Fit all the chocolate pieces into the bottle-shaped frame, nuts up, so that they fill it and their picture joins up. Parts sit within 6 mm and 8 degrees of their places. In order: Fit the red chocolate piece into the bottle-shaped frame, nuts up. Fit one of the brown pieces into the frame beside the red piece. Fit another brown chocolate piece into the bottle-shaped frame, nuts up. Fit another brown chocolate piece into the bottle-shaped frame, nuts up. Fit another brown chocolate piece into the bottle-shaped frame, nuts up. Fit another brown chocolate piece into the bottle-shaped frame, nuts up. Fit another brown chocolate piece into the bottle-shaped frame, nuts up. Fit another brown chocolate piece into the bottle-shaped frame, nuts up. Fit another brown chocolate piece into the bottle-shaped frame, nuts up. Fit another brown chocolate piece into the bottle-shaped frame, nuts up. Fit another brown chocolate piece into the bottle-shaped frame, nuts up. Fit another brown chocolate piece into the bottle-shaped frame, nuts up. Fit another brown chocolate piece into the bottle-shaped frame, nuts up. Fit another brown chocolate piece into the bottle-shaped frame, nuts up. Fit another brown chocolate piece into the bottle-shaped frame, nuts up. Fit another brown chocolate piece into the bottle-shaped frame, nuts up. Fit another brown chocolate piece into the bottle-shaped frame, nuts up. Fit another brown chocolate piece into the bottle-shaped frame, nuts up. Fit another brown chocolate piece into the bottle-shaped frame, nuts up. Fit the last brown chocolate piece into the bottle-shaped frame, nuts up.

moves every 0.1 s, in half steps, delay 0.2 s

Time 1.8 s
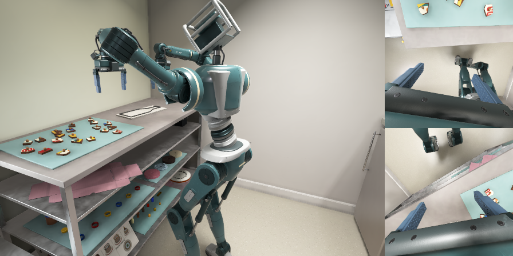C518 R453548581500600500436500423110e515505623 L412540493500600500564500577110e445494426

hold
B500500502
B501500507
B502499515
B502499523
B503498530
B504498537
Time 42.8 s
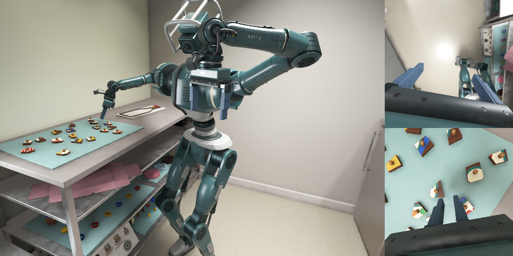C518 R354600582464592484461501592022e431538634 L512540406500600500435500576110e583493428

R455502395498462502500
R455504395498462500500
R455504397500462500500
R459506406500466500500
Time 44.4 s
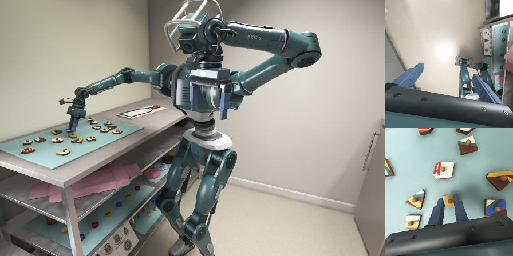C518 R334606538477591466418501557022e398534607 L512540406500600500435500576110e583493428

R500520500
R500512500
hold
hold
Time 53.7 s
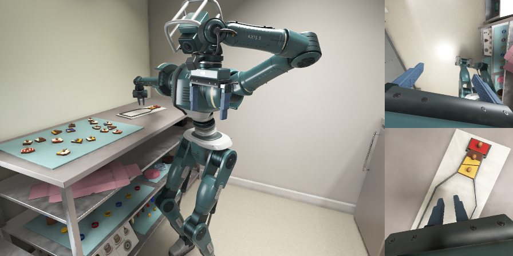C518 R392600688495592540599500513022e465544641 L511540406500600500435500576110e583493428

R430496413498468502500e470504498
R430498413500468502500e466506497
R430498413500468500500e460502496
R430498413500468500500e454498495
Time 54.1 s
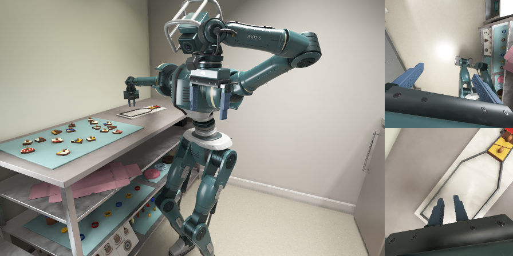C518 R377599669486592537593500536022e459544640 L511540406500600500435500576110e583493428

R430498413498468500500e451498492
R430500413498468500500e445496489
R430500413500468500500e442494486
R432502413500468500500e438494484
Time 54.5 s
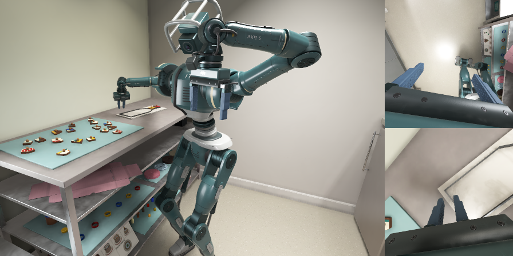C518 R362599651478592533582500557022e448544639 L511540406500600500435500576110e583493428

R432502413500468502500
R432502413500468502500
R430502413500468500500
R430504413498468500500e429490466
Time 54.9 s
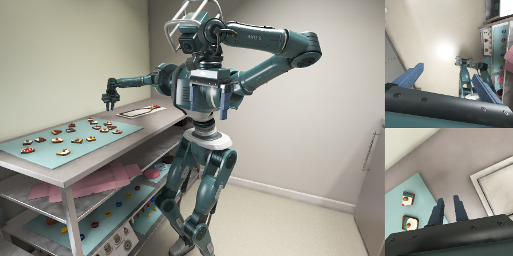C518 R347599633470592527567500575022e434541635 L511540406500600500435500576110e583493428

R430504413498468500500e432492462
R430502413500468502500
R432504413500466502500
R432506413500466500500
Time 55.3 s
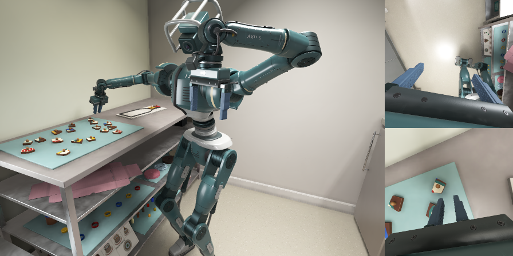C518 R331600614465592518547500588022e419538628 L511540406500600500435500576110e583493428

R432506413500468500500
R435506418500470500500
R443506428500474502500
R456506442500480502500
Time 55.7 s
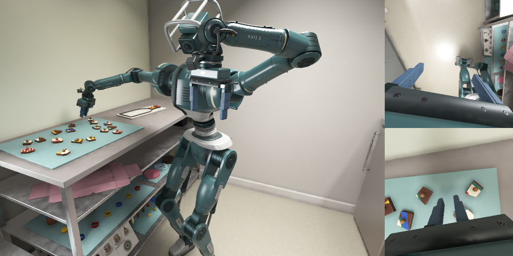C518 R316602596462592510525500597022e405534615 L511540406500600500435500576110e583493428

R471508464500486502500
R483508480500492500500
R493506493
hold
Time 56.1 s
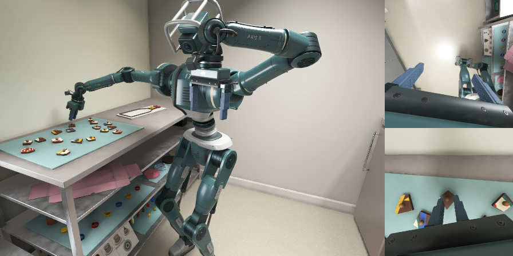C518 R308603585460592504511500599022e398533606 L511540406500600500435500576110e583493428

hold
hold
hold
R500510502
R500522502498500500500
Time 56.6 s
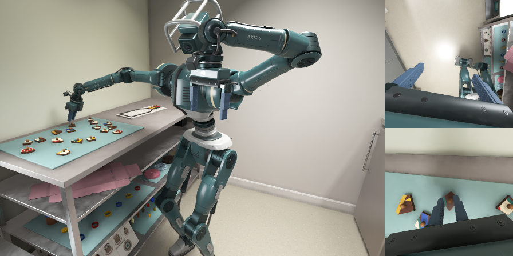C518 R307604585460592504511500599022e398533606 L511540406500600500435500576110e583493428

R500528500
R500526500
R500518500
R500510500
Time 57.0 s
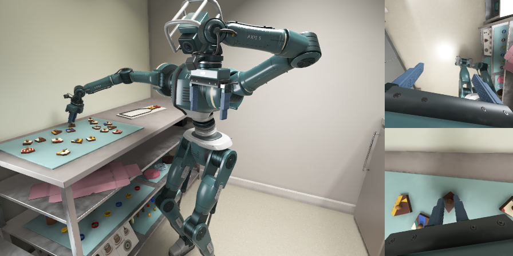C518 R307609585460592503511501599022e397534605 L511540406500600500435500576110e583493428

hold
hold
R500500500500500500487
hold
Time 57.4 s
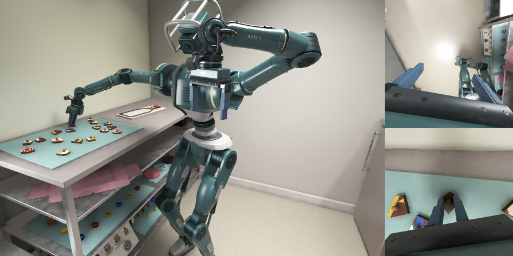C518 R307610585460592503511501599022e397535604 L511540406500600500435500576110e583493428

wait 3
R500500500500500500497
hold
hold
R500482500
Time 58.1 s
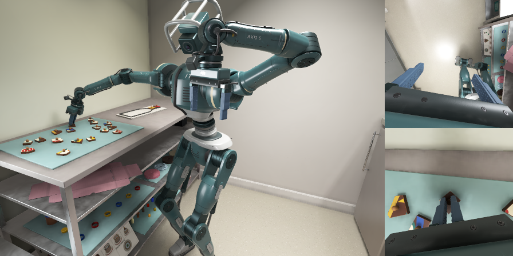C518 R307610585460592503511501599010e397535604 L511540406500600500435500576110e583493428

R502464500
R504450503500502500500
R507450507500506500500
R514462513500514500500
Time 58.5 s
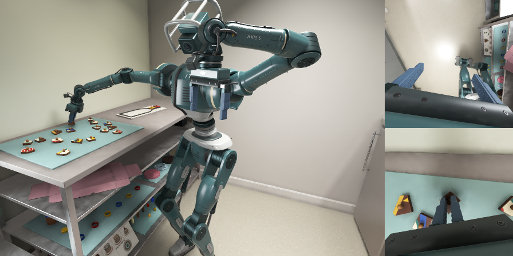C518 R308604585460592503511501599010e398533607 L511540406500600500435500576110e583493428

R523478519500524500500
R531488527500532500500
R537494532500536500500
R538496534500538500500
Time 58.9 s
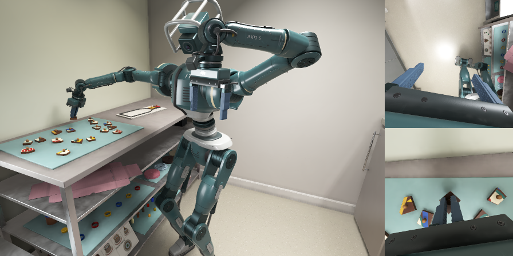C518 R312598589461592510527501596010e402533612 L511540406500600500435500576110e583493428

R538496534500538500500
R538496534500538498500
R540498532500538498500
R538498532500540500500
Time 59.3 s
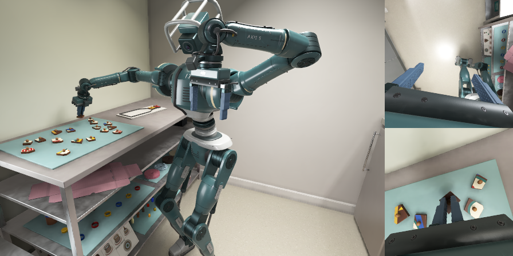C518 R321597596466592520553501585010e407534617 L511540406500600500435500576110e583493428

R538496534500540500500
R538496534500538498500
R538498534500538498500
R538498532500538500500
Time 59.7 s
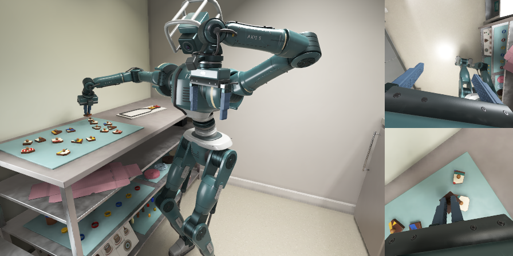C518 R329596603473592529575501566010e410535621 L511540406500600500435500576110e583493428

R538498532500538500500e518510514
R540498532500538498500e516510511
R538498534500538498500e516508511
R538498534502538500500e516508511
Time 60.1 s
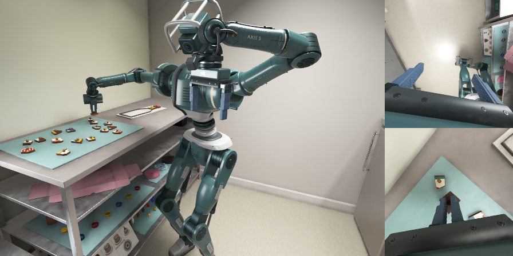C518 R338596610483592535590501543010e414536624 L512540406500600500435500576110e583494428

R538500534502538500500
R538500532500538500500
R538500532500538498500
R538500532500538498500
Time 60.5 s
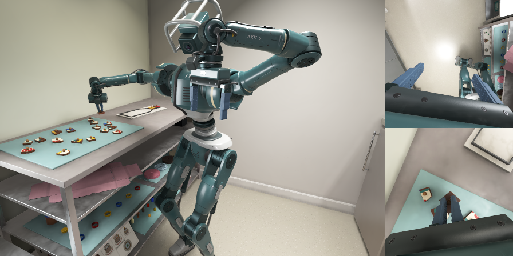C518 R346595617493592539599501516010e418538627 L511540406500600500435500576110e583493428

R538502534500540500500
R538502534500540500500
R540502534500538498500
R538502532500538498500e518514510
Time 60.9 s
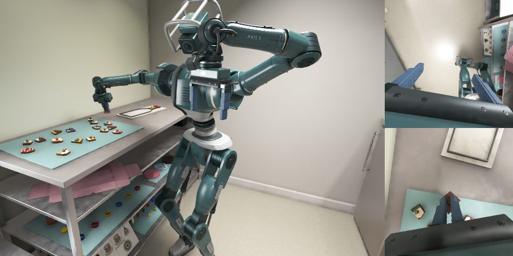C518 R354596624505592539599500486010e422539629 L511540406500600500435500576110e583493428

R538502532500538500500
R538502532500538500500
R540502534500538498500
R538502534500538500500e520498512
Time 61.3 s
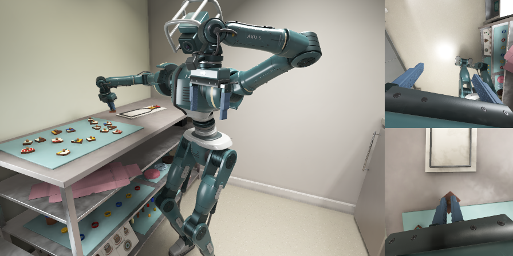C518 R363596631517592536591500459010e426542631 L511540406500600500435500576110e583493428

R538504534502538500500e520490512
R538504534502538500500e520486512
R538504532500538500500e520482512
R538504534500538498500e520482510
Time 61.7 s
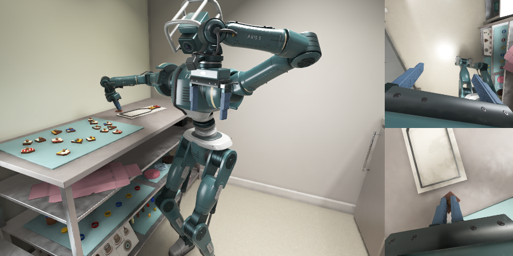C518 R371597638526592531576500435010e431540634 L511540406500600500435500576110e583493428

R538502534500538498500e518478510
R538504534500538500500
R538504532500538500500e520488510
R533502527500534500500e519486508
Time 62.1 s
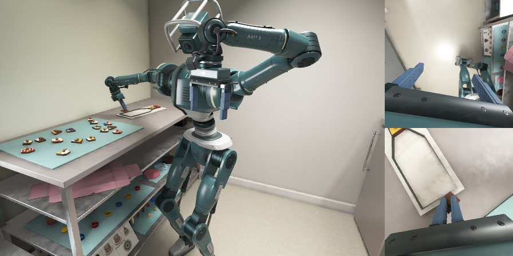C518 R380598645534591522555499416010e435537636 L511540406500600500435500576110e583494428

R528504524500528500500
R519508516500518500500
R510516510500510500500
R505526505
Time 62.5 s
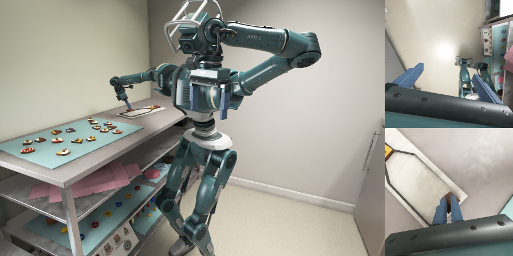C518 R386599650538591514536499407010e439535637 L512540406500600500435500576110e583494428

R502534502
R500526500
hold
R498502500
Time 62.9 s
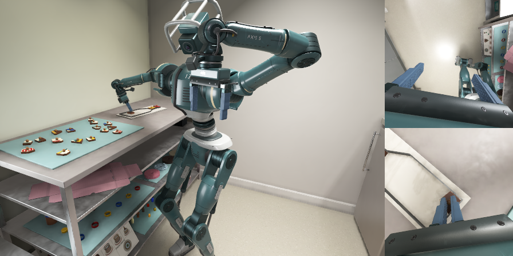C518 R386605651539591513534499406010e438536637 L511540406500600500435500576110e583494428

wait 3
R500500498
R500502498
R498504500500500502500
R498506500
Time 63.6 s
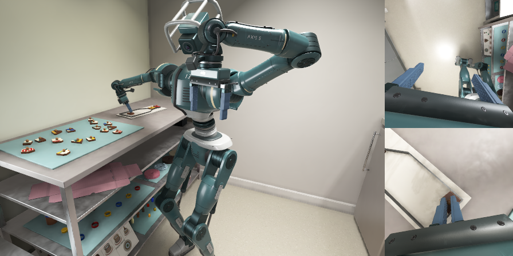C518 R386605650538591513535499406010e438536637 L511540406500600500435500576110e583494428

R500508500
R500508498
R500508498
R500508498
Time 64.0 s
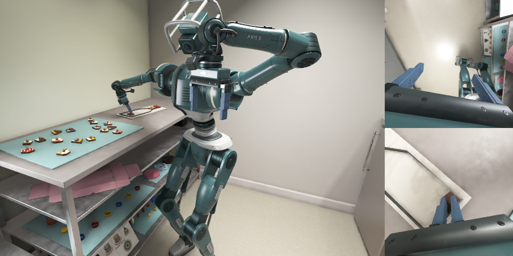C518 R386606650538592513535499406010e438536637 L511540406500600500435500576110e583494428

R500508498
hold
R500502498
hold
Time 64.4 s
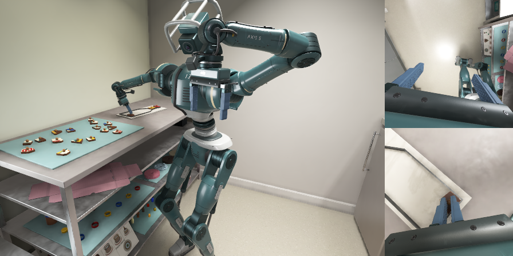C518 R386608650538592513535499406010e437536637 L511540406500600500435500576110e583494428

R500500500
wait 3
R500502500
R500504500
R500504500
R500504500
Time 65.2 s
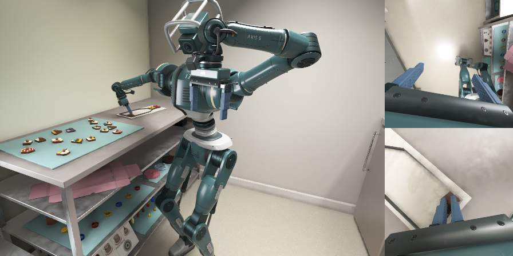C518 R386609650538592513535499406010e437536637 L511540406500600500435500576110e583494428

hold
R500500500
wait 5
R500500500500500500512
hold
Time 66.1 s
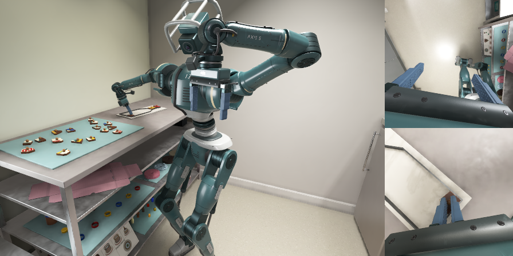C518 R386609650538592513535499406010e437536637 L511540406500600500435500576110e583494428

hold
hold
R500498500
R500488500
R498480498
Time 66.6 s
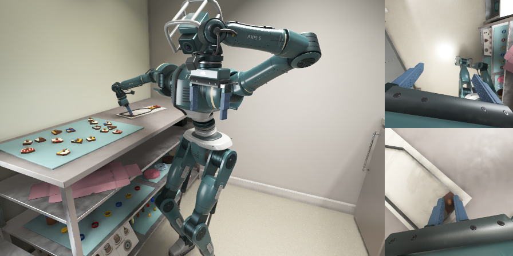C518 R386609650538592513535499406022e437536637 L511540406500600500435500576110e583494428

R495474493500498500500
R489472486500492500500
R476478467500484502500
R460484447499476504500
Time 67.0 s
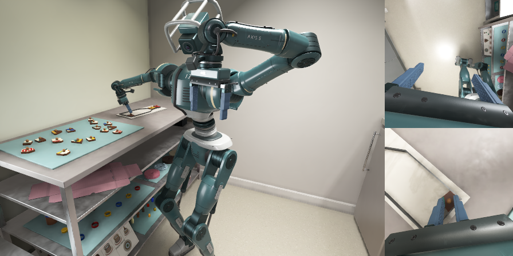C518 R385604649537592514536499407022e438535637 L511540406500600500435500576110e583494428

R445490430497468504500e465504483
R438492420497462504500e455504481
R435494416497460505500e452504474
R437494416497462505500
